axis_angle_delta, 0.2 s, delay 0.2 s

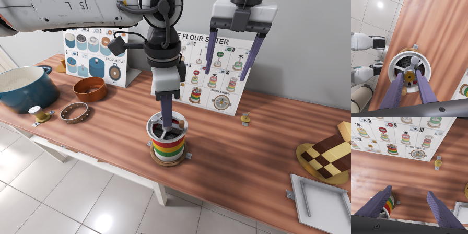R 540 -131 1064, 0 0 -100, -32 -95 0, 93. L 417 41 989, -1 1 -100, 98 20 0, 34. Base. Camera 149 3 1287, 67 3 -74, 4 -100 0

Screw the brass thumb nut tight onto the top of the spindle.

right position: 0.0 0.0 0.0
left position: 0.0 0.1 0.0; rotation: 0.00 0.00 1.00 48.8
base: 0.0 0.0 0.0
